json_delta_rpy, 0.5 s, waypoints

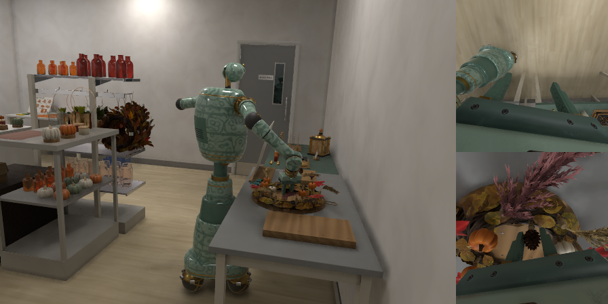R 70 -629 87, 7 25 -97, -96 27 0, 31. L 195 500 324, 0 0 -100, 83 55 0, 80. Base. Camera -1073 -1949 683, 49 85 -22, 87 -49 4

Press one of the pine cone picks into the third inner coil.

{"right": {"position": {"x": -0.8, "y": 1.0, "z": 4.5}, "rotation": {"roll": 0.0, "pitch": 0.1, "yaw": 0.1}, "grip": 0.19}, "left": {"position": {"x": -0.1, "y": 0.5, "z": -0.2}}}
